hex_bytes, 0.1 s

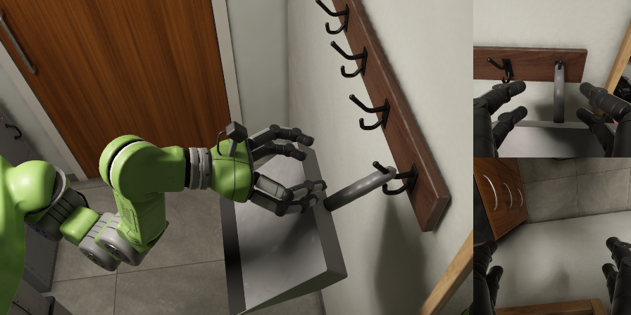R 102 1048 157, 0 100 1, 1 -1 100, 126, tips 18 -74 147, 18 74 147, -18 74 147, -18 -74 147. L 50 555 396, 95 28 12, 12 1 -99, 64, tips 18 40 146, 18 -40 146, -18 -40 147, -18 40 147. Camera 2248, -8 79 61, 99 10 0

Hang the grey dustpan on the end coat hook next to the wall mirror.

8058017FD80080080000080080080080080080080080080080080080082A7D374C8008008007CF800800800800800800800800800800800800
